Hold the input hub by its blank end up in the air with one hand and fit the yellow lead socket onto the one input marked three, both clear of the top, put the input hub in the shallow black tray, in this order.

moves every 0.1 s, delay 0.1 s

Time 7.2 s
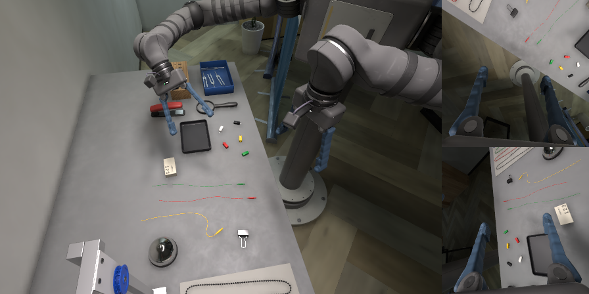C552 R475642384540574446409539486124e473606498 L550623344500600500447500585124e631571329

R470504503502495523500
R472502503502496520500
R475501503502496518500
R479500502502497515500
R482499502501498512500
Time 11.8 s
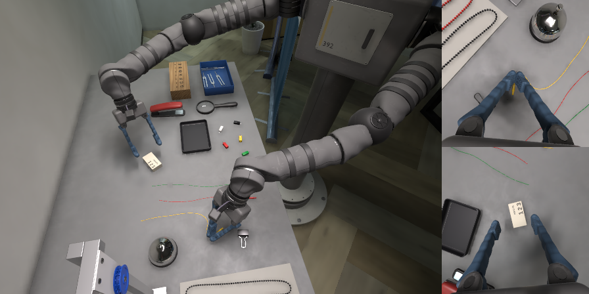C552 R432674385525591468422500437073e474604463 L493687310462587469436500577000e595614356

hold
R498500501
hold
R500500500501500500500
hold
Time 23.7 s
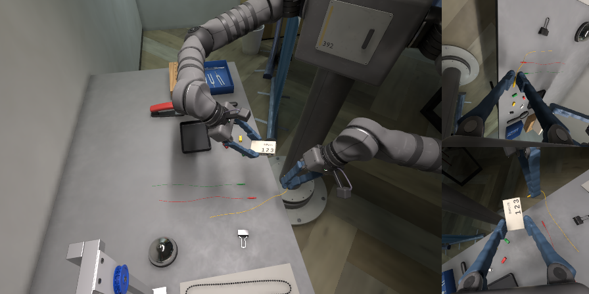C552 R528643363567574500478520404038e482607445 L548660341448585508414449492004e666612327

R517500503 L495468496506507524500
R510500502 L495468496506507524500
L495468497505507523500
L493475504504506519500
L491484512503504515500
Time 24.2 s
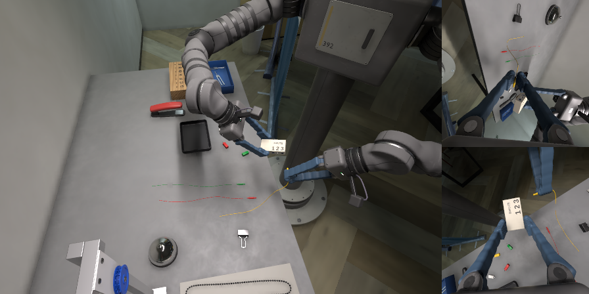C552 R534643364567574501479520404038e482608445 L546647340425563521434425495004e678617331

L489494520
R500500500 L489500523501501505500
L492502517
L496502509
hold
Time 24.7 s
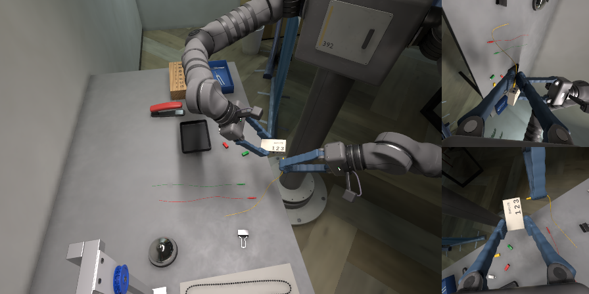C552 R534643364567574501479520404038e482608445 L542644347420555524443418495004e677621332

hold
L500500501
hold
L500500501
L500500502501501500500
L500499503
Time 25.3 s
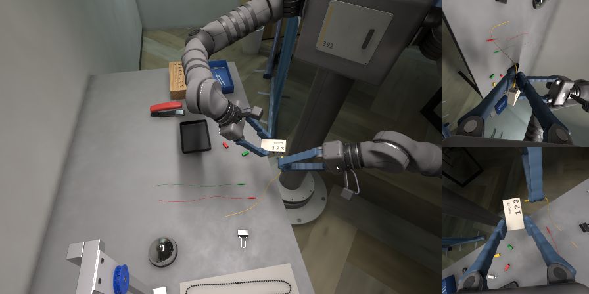C552 R534643364567574501479520404038e482608445 L542644347420554524443418495004e677621332

L501499504502501500500
L501498504502501500500
L501499504502501500500
L500499504
L500499504
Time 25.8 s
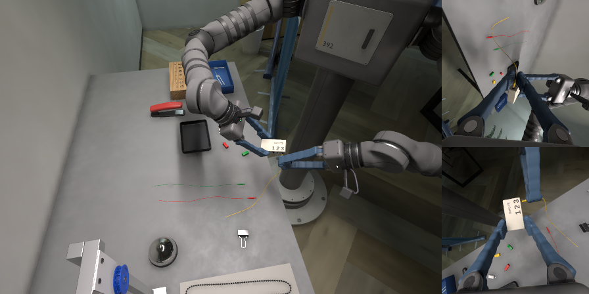C552 R534643364567574501479520404038e482608445 L542644349420554527443418494004e677621332

L501499505
L501499505
L501499505
R500500499500500501500 L501499506
L501499507
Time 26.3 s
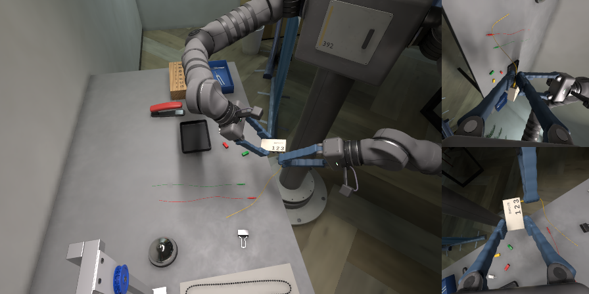C552 R534643364567574501479520404038e482608445 L543644350420554527443418494004e677621332

R500500499 L502498507
L501498508
L501498509
L501498510
L501498510501501500500
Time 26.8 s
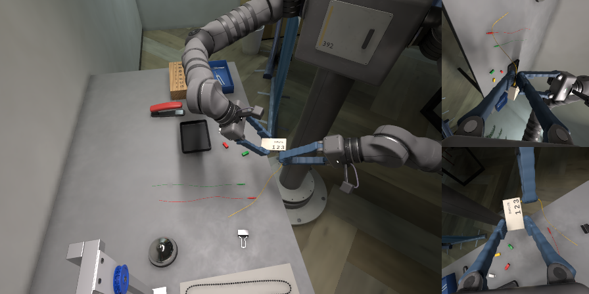C552 R534643364567574502481521404038e482608445 L543643352420554526443418494004e678620332

L501498510
L501498511
R500500500500500500500 L499500500500500500500
L499500499501501500500
hold
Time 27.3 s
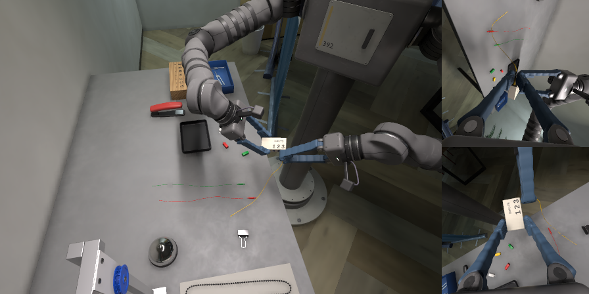C552 R534643365567574503482521404038e482608445 L543643353420554526443418494004e678620332

L499500499
hold
hold
L499500501
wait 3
L499500500
L499500499
hold
hold
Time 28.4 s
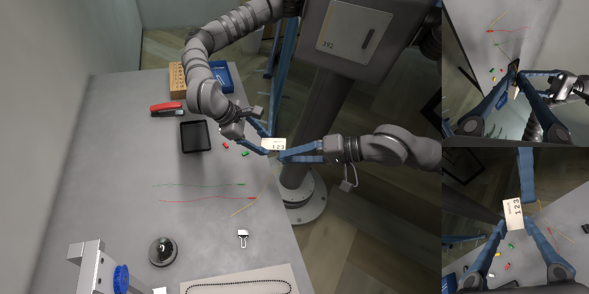C552 R534643364567574503481521404038e482608445 L543643353420554527442419494004e678620332

hold
L499500499500500500500
hold
hold
hold
L499500499500500500516
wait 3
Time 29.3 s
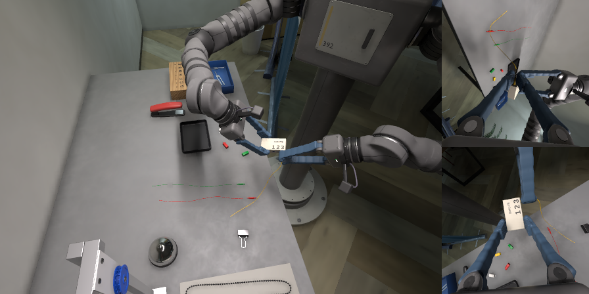C552 R534643364567574502480521404038e482608445 L543643353421554528442419494004e677620332

hold
hold
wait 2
L510494495
L521487489
L533479483
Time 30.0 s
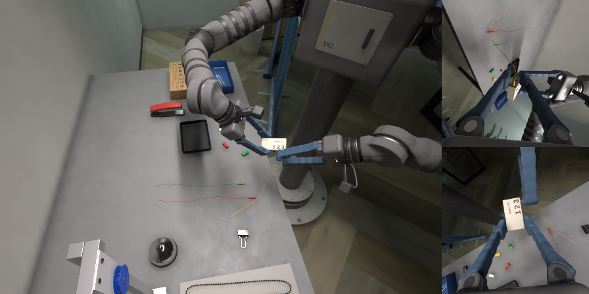C552 R534643365567574503481521404038e482608445 L544642352420554527442419494022e680619332

R499498500 L540473483
R491489503499499501500 L546468484
R482476506499498502500 L548467486
R470463510498497503500 L543470490
R461456514498496504500 L534477493
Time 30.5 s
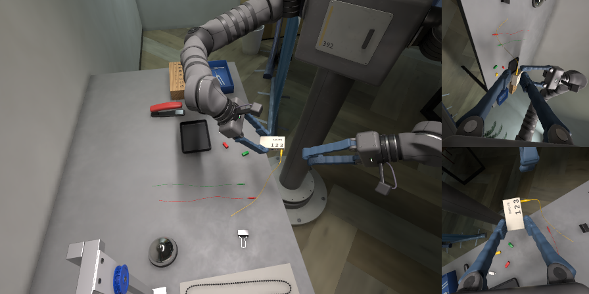C552 R531639366566575503482520404038e480603446 L561631345420554527442418494022e697609334

R452459519497495504500 L521486496
R445468525496495505500
R440484529496494505500
R437496532496494506500
R437506534496494506500 L500500500
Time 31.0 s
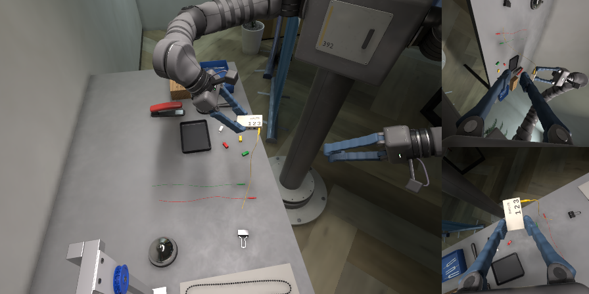C552 R510626375561579503487513402038e475590456 L568626344420554527442418494022e702605336

R437511536496494506500
R441519538496494506500
R446527539496494506500
R455538540497495506500
R462545541497495506500
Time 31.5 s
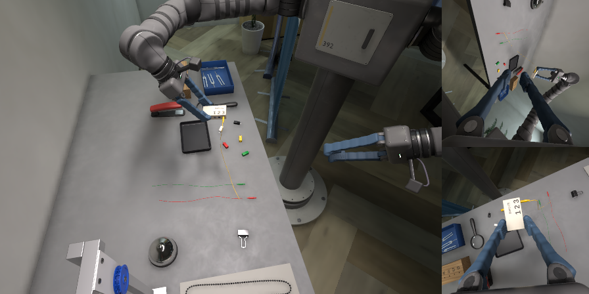C552 R486632389554584502495506400038e471587470 L568626344420554527442418494022e702605336

R470551541497495505500e497520537
R474555540497495504500
R477557540497496504500
R478557538497496504500
R482557533498497504500
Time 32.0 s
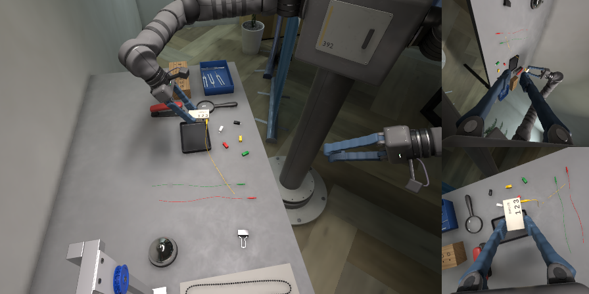C552 R474654406549587502501502400038e470595485 L568626344420554527442418494022e702605336

R486557525498498503500
R492551515
R496542508
R499527503
hold
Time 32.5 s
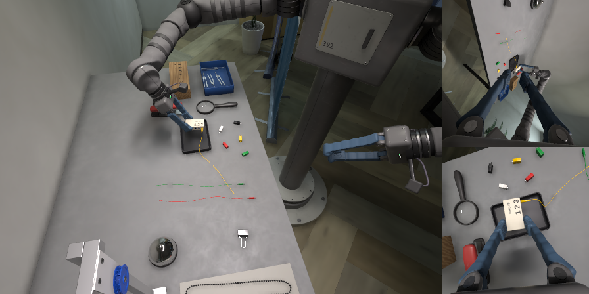C552 R469675414546589501503500400038e471602489 L568626344420554527442419494022e702605336

hold
hold
hold
R499507499
R499513499
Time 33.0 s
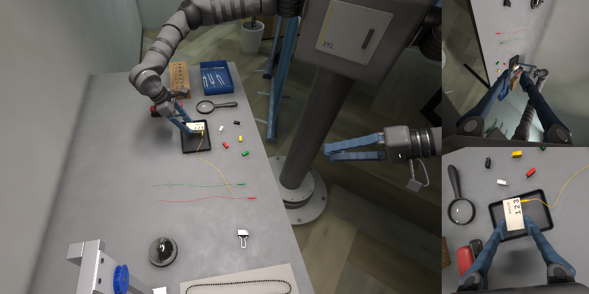C552 R469677414546589501503499400038e471602489 L568626344420554527442419494022e702605336

R499519499501501500500
R499519499
R499515499500501501500
R499509500
R500506500
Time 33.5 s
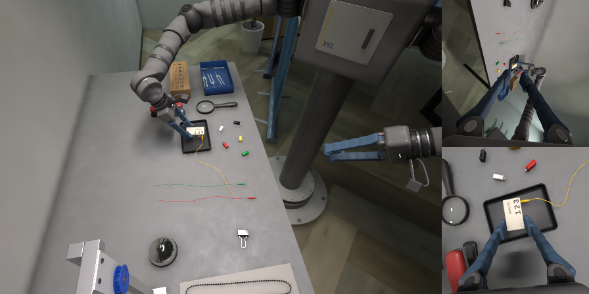C552 R469684414546589501502500400038e472605487 L568626344420554527442419494022e702605336

hold
R500502500
hold
hold
R500501500500500500517
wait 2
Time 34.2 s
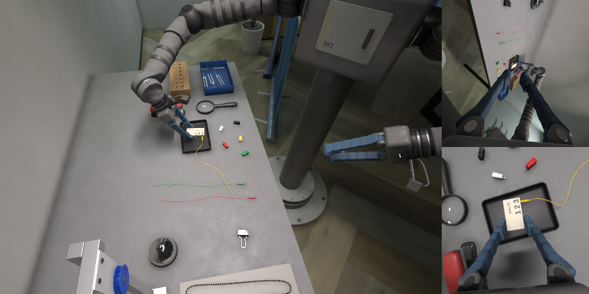C552 R469685414546589501502500400038e472606487 L568626344420554527442419494022e702605336

hold
hold
R500500500
R499493500
R498479500
R498463502
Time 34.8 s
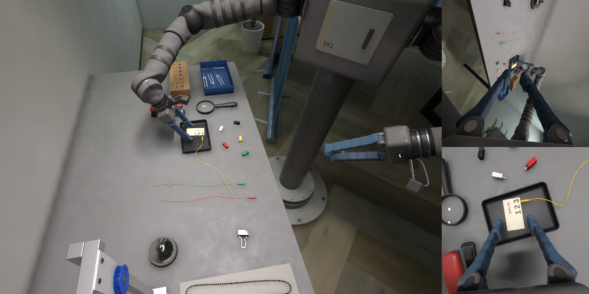C552 R469684414546589501502500400055e472605487 L568626344420554527442419494022e702605336

R501451506
R507444511
R514440517
R517444520
R516453519
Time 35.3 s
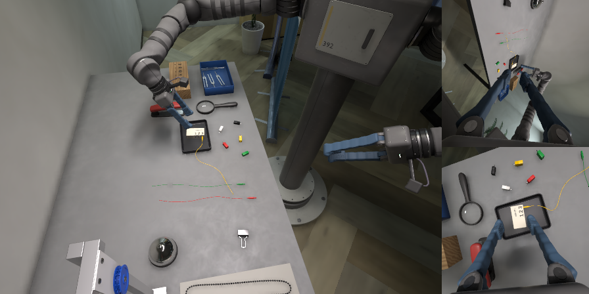C552 R471663418545589500502499400055e471595496 L568626344420554527442419494022e702605336

R512467514
hold
hold
R501498501
hold
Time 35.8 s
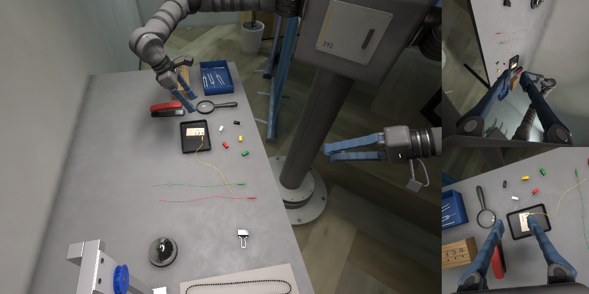C552 R474653422545589501502500400055e471592501 L568626344420554527442419494022e702605336

hold
hold
hold
hold
hold
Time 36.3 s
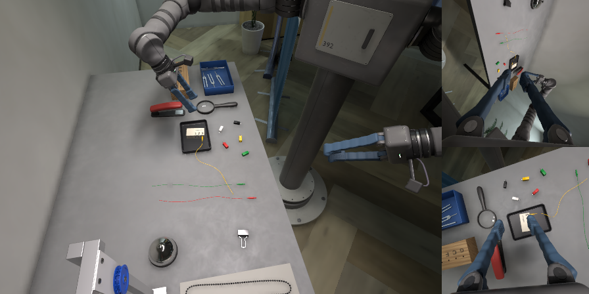C552 R474653422546589501502500400055e471592501 L568626344420554527442419494022e702605336

hold
hold
hold
hold
hold
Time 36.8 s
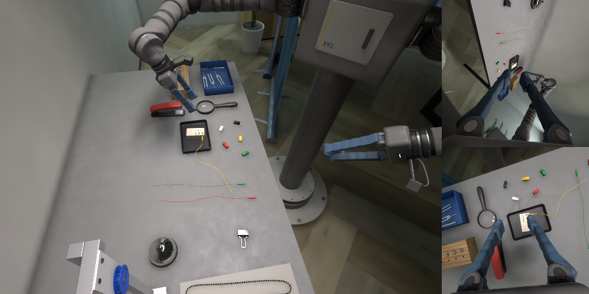C552 R474653422546589501502500400055e471592501 L568626344420554527442419494022e702605336

done
